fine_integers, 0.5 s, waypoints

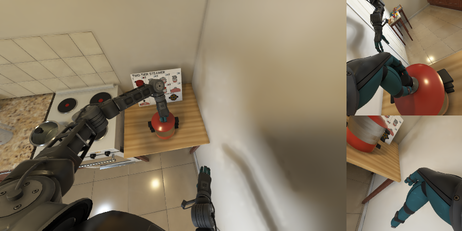R 267 -132 988, 16 -15 -98, 97 20 13, 96, tips 15 -12 123, 21 106 124, 4 106 125, -13 107 122. L 496 237 1053, 1 -1 -100, 71 70 0, 28, tips 16 -24 124, 24 -68 125, 6 -67 125, -10 -43 56. Base. Head 25 63. Camera 217 27 1750, 41 19 -89, 43 -90 0
26714,-13155,98775,18531,22555,-174,9600,1496,-1205,12306,2112,10567,12423,396,10635,12532,-1254,10672,12162,49559,23677,105277,12101,28826,-108,2821,1592,-2426,12390,2352,-6822,12542,616,-6673,12506,-1001,-4281,5577,0,0,0,4415,11004

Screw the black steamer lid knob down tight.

26696,-13179,98788,18535,22566,-173,9600,1492,-1200,12307,2113,10562,12425,393,10631,12533,-1256,10666,12164,49398,23491,105178,20797,23474,-69,1306,1490,-4394,11898,2204,-5738,12286,615,-5744,12201,-999,-4285,5569,-2,-4,-3,4410,11004
